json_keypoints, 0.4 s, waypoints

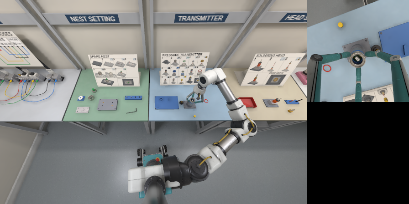R 518 -391 953, 0 0 -100, 82 58 0, 47, tips 0 -30 198, 26 15 199, -25 17 200. Base. Camera 130 -18 1777, 44 -5 -90, -11 -99 -1
{"arm": {"points": [517.9, -390.7, 1073.2, 490.3, -410.3, 953.3, 545.2, -371.4, 953.1], "thumb": [0.0, -29.9, 198.2], "index": [25.7, 14.7, 199.3], "middle": [-25.4, 17.3, 199.5]}, "base": [0.0, 0.0, 0.000]}

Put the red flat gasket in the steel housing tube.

{"arm": {"points": [518.4, -390.6, 1102.7, 489.9, -410.7, 982.8, 546.5, -370.6, 982.7], "thumb": [0.0, -30.9, 199.0], "index": [26.9, 15.8, 199.3], "middle": [-27.4, 16.3, 199.6]}}
